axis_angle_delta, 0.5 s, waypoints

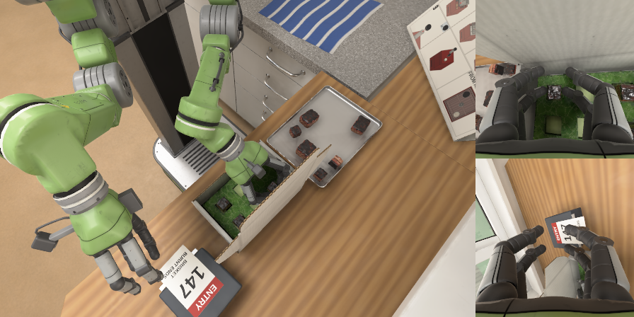R 520 -395 188, 59 -16 -79, -76 21 -61, 32, tips 18 -24 146, 18 24 147, -18 24 147, -18 -24 147. L 559 -106 45, 69 20 -69, 1 -96 -27, 32, tips 18 24 146, 18 -24 147, -18 -21 145, -18 21 145. Base. Camera 653 -288 652, -33 26 -91, 69 72 -4

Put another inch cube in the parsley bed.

right position: 0.0 0.0 0.0; gripper: 3.2; thumb: 0.0 0.0 0.1; index: 0.0 0.0 0.0; middle: 0.0 0.0 0.0; ring: 0.0 0.0 0.0
left position: -2.3 -0.1 5.2; rotation: 0.01 -0.01 1.00 0.9; gripper: 3.2; thumb: 0.0 0.0 0.0; index: 0.0 0.0 0.0; middle: 0.0 -0.4 0.1; ring: 0.0 0.3 0.2
base: 0.0 0.0 0.0
